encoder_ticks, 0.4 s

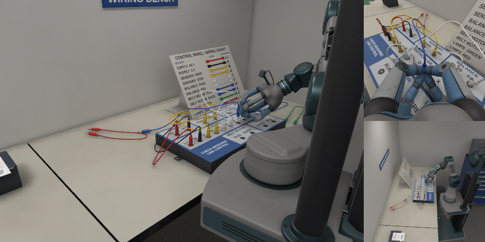R joints 118 -39 42 112 -64 32 52, 292 -351 911, 68 45 -57, 11 -84 -53, 4, tips 0 -14 155, 13 0 155, 0 9 153, -10 0 153. Torso joints 580. Base. Camera -93 601 1317, 53 -75 -41, -82 -58 0
3392,1602,2522,3321,1323,2416,2638,4,0,-14,155,13,0,155,0,9,153,-10,0,153,580,0,0,2048

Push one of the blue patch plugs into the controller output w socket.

3390,1605,2545,3316,1333,2409,2619,0,0,-5,150,-2,0,146,0,-2,147,1,0,147,580,0,0,2048
